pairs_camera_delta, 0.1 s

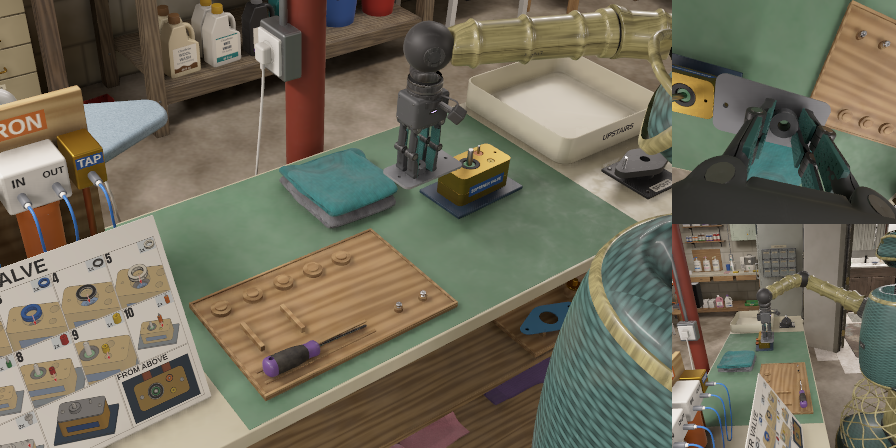R 151 -118 1616, -3 80 60, -80 33 -49, 33. Base. Camera 1043, 3 -80 -60

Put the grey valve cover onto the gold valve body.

position x=+46 y=-29 z=+40 rotation rx=+0.1 ry=-0.1 rz=-0.5 grip=-5 | base forward=+0 left=+0 turn_left=+0.0
